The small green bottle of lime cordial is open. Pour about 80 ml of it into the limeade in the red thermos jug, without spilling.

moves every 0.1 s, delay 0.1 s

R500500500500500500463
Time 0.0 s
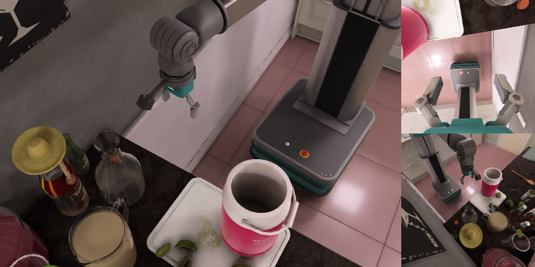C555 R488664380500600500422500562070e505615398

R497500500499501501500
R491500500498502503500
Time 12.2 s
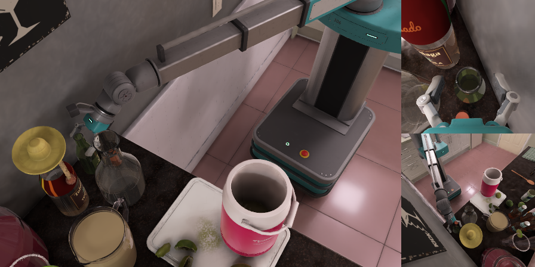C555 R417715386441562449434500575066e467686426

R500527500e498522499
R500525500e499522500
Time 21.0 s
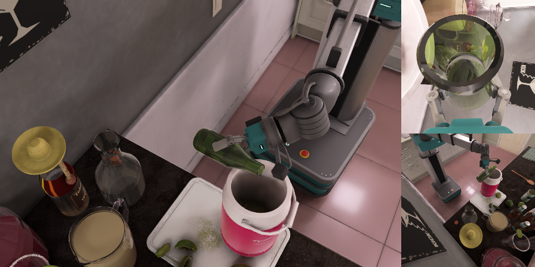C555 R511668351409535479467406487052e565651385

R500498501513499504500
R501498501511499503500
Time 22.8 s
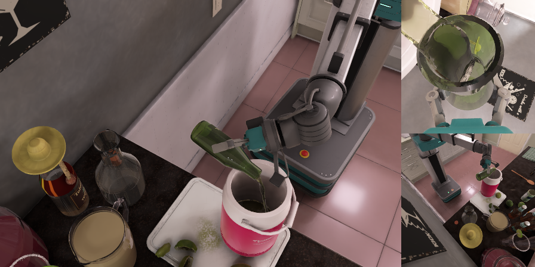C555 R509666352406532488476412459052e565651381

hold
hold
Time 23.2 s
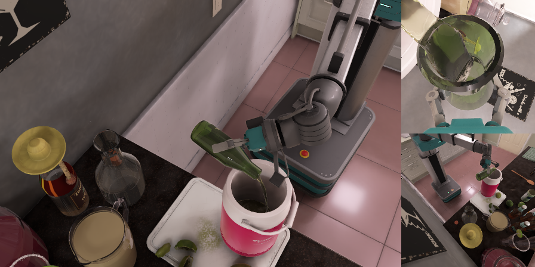C555 R509666352406532488476412459052e565651381

hold
hold
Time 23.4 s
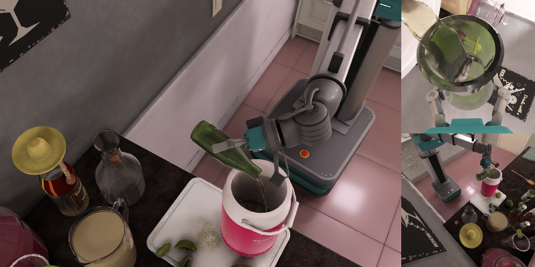C555 R509666352406532488476412459052e565651381

R501500500499500500500
R502501499493500498500
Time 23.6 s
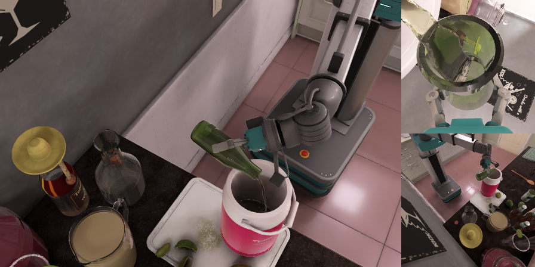C555 R510666352406532488475412459052e566651381

R503503498487500496500
R503503498484500495500
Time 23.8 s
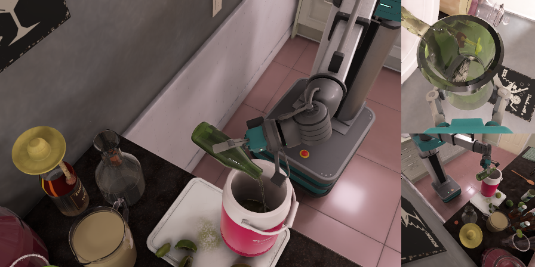C555 R510667352407533485473409468052e566651382

R502502499483501496500
R501501500483501496500
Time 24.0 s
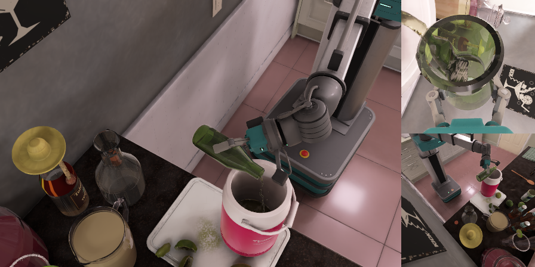C555 R511668352408534481469407480052e566651384

R500501500484501496500
R499501501484502495500
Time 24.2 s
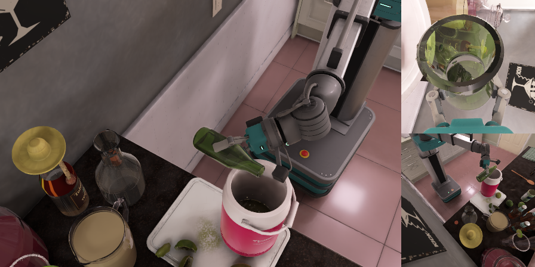C555 R511668351409535478466406492052e565651385

R499501501485503495500
R499500501491502497500
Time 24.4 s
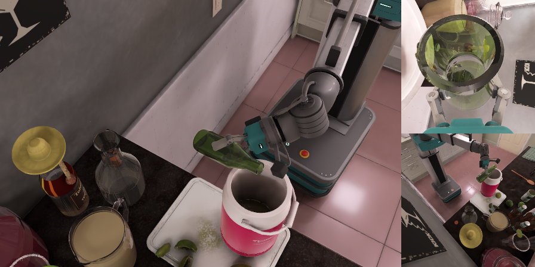C555 R510668352410536476462407504052e565651386

hold
hold
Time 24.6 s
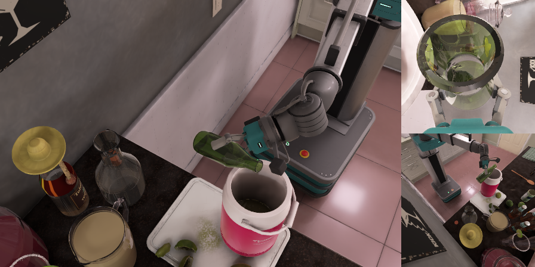C555 R510668352410536475462408507052e565651387

R501499501500500500500
hold
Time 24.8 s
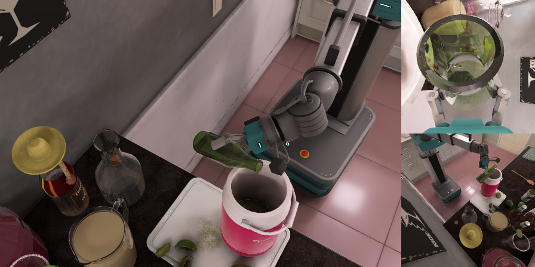C555 R510668352410536475462408507052e565651387

R500499500
hold
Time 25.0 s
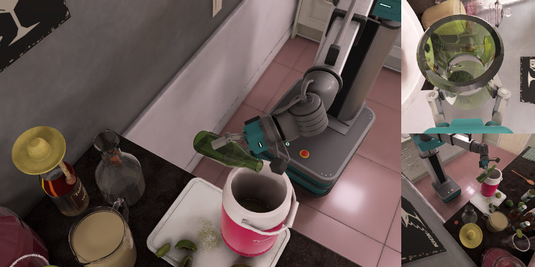C555 R510668352410535475462408507052e565651387

hold
hold
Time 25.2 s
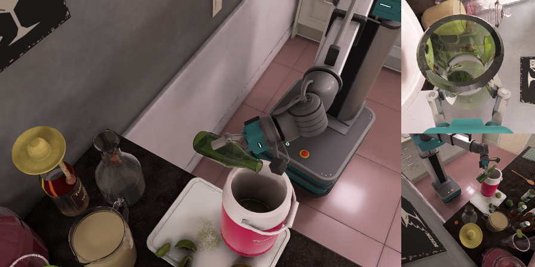C555 R510668352410535475462408507052e565651387

hold
hold
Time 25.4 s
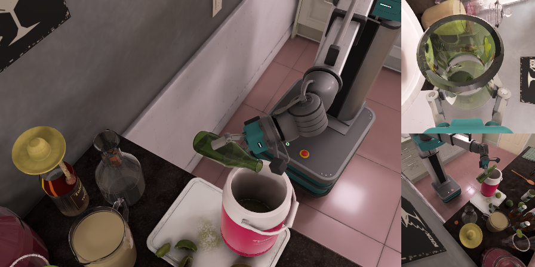C555 R510668352410535475462408507052e565651387

hold
hold
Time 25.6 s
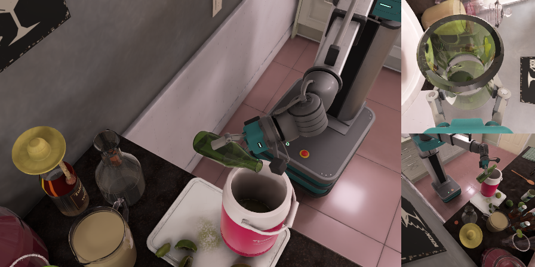C555 R510668352410535475462408507052e565651387

hold
hold
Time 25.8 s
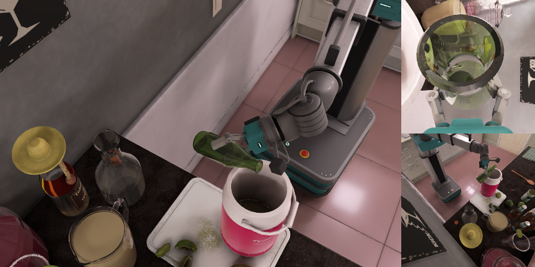C555 R510668352410535475462408507052e565651387

hold
hold
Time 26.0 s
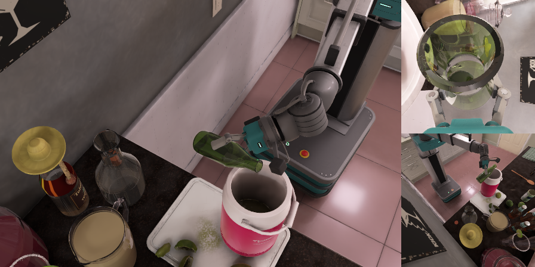C555 R510668352410535475462408507052e565651387

R499501502499500499500
R497503504497500497500
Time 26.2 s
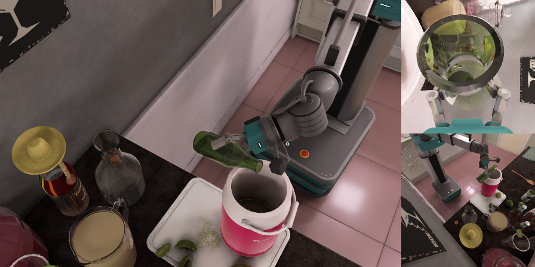C555 R510668352410536475461408507052e564651387

R493507507494500493500
R490510509492500491500
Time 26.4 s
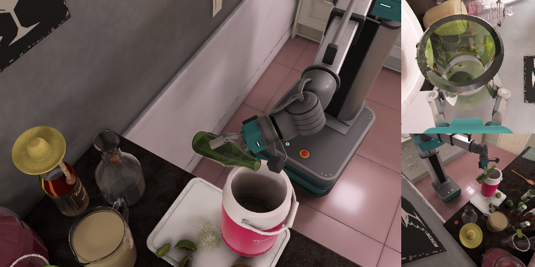C555 R508670353412539474457410511052e562651389

R488512510490500488500
R488513511489500486500
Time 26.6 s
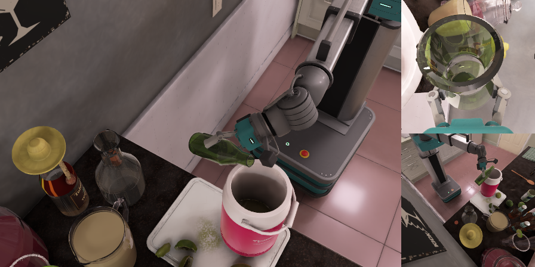C555 R506673355415544470449416518052e558651392

R488513512488500486500
R488512511488500486500
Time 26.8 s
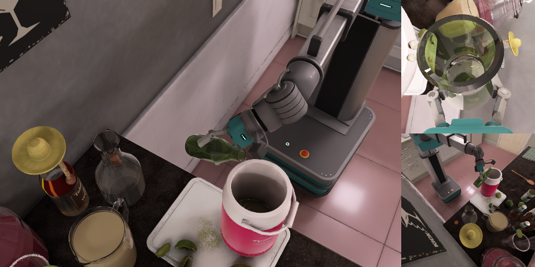C555 R503675358421550466441424525052e554651396

R488510510489500486500
R489509510489500486500
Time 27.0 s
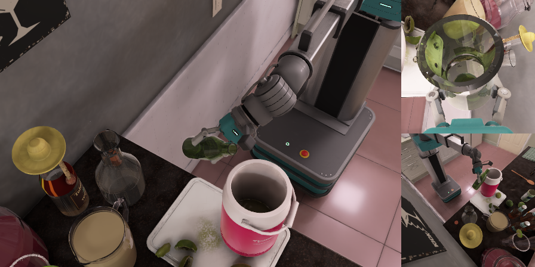C555 R500678360426555461433433532052e549651400

R490508510488500486500
R490506510488500486500
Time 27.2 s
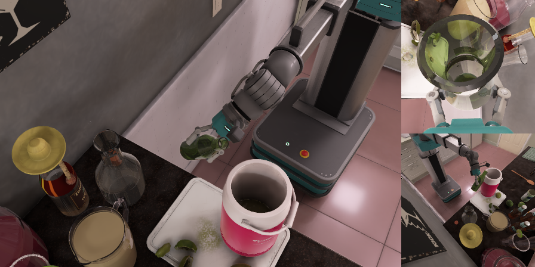C555 R498680362432559456426444538052e545651405

R491505509488501486500
R491504509489502486500
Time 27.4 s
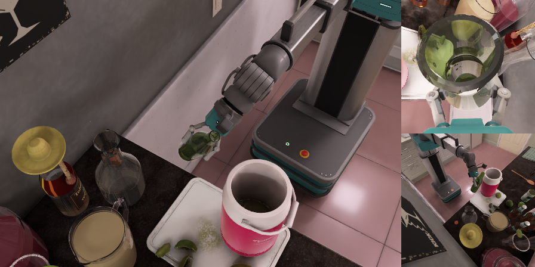C555 R496681364439562451421456543052e540651408

R491503509488502487500
R492501508488502487500
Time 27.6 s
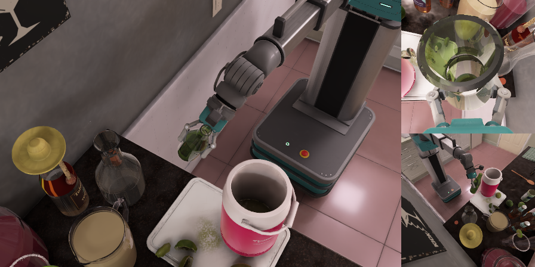C555 R494682366444563446418468547052e536651412

R492500508488502487500
R490498509488503487500
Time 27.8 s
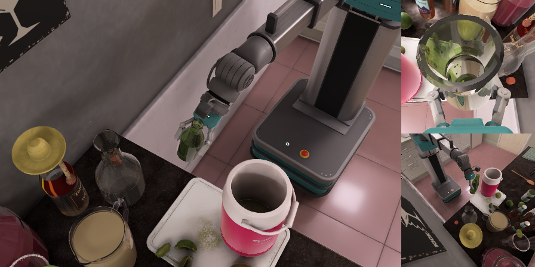C555 R492682367450563441416481551052e532651416

R482498515489505489500
R474498521491506491500
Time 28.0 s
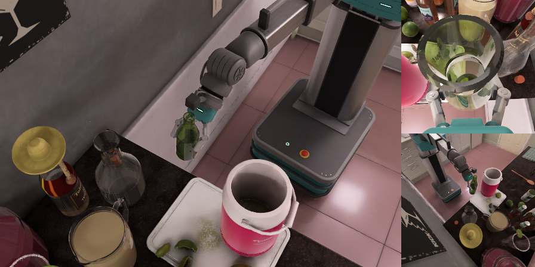C555 R488681370453563437417493555052e528651420

R466498527494507495500
R461499531498508499500
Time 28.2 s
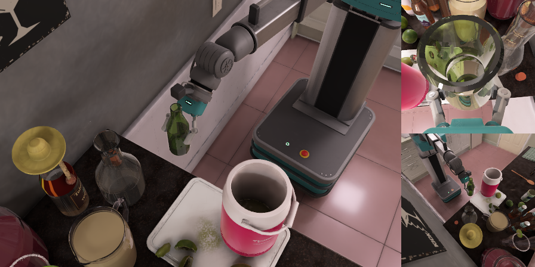C555 R481681376453562437420500560052e521651425

R458500531500508500500
R456500530500508500500
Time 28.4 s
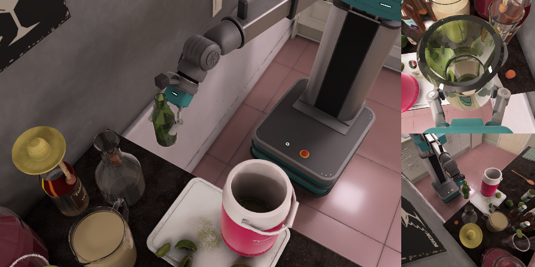C555 R472681383449562440423500564052e515651430

R455500528500508500500
R454500526500508501500
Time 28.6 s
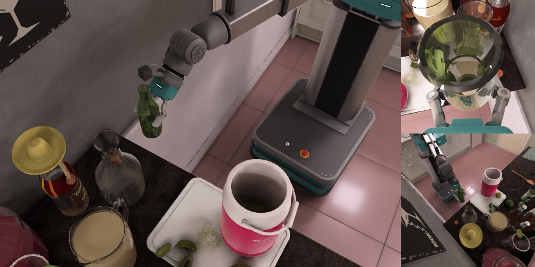C555 R461681389446562443427500569052e507651434

R453500523500507501500
R452500519500506500500
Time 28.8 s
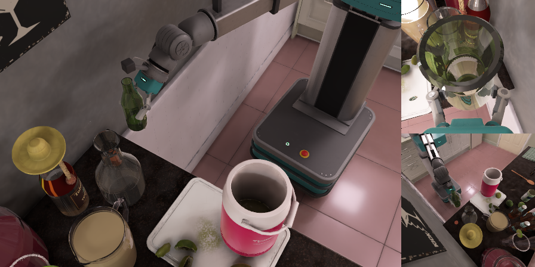C555 R451681394443561446431500573052e499651436

R450499513501504500500
R450499506501502500500
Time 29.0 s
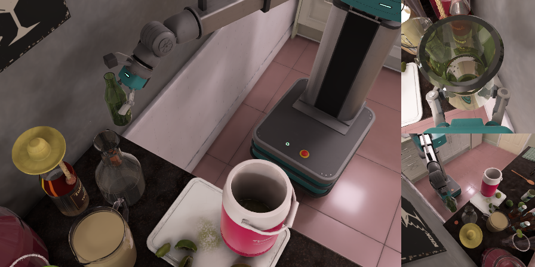C555 R440681397441562448434500575052e489651438

R452499493500501500500
R458500481
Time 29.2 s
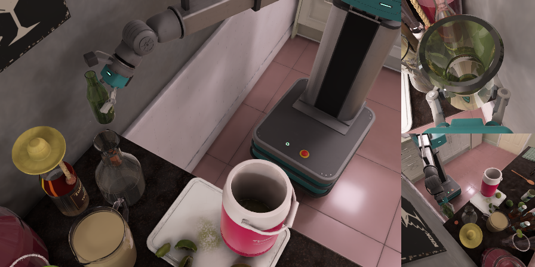C555 R429681397441562448434500575052e479651436

R468500476
R477499477
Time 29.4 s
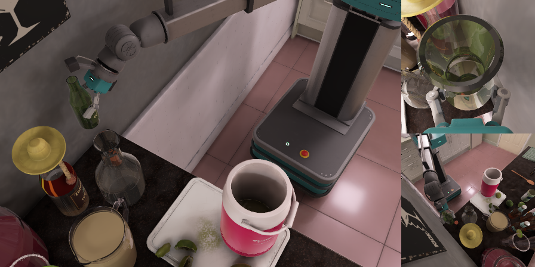C555 R421681391441562448434500575052e471651431

R486499484
R492499490
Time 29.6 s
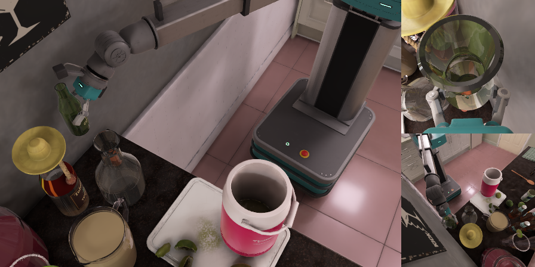C555 R418681387441562448434500575052e467651427

hold
hold
